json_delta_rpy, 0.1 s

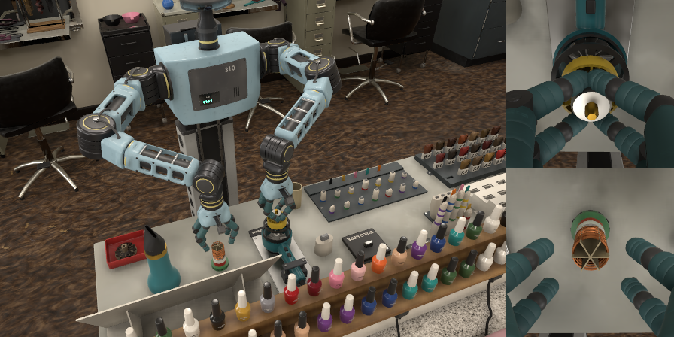R 497 -186 109, 0 0 -100, -9 -100 0, 54, tips 19 -35 131, 19 35 131, -19 35 131, -19 -35 131. L 515 -7 141, 0 0 -100, -10 -100 0, 0, tips 20 5 128, 19 -7 129, -19 -9 129, -19 10 130. Base. Camera 1233 -399 929, -72 33 -61, 44 90 -4

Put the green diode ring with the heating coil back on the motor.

{"right": {"position": {"x": 0.1, "y": -0.3, "z": -8.4}}, "left": {"position": {"x": -0.1, "y": 0.2, "z": -3.0}, "rotation": {"roll": -0.2, "pitch": -1.0, "yaw": 0.0}, "middle": {"middle_x": 0.0, "middle_y": -1.1, "middle_z": 1.4}, "ring": {"ring_x": 0.0, "ring_y": 1.3, "ring_z": 1.5}}}
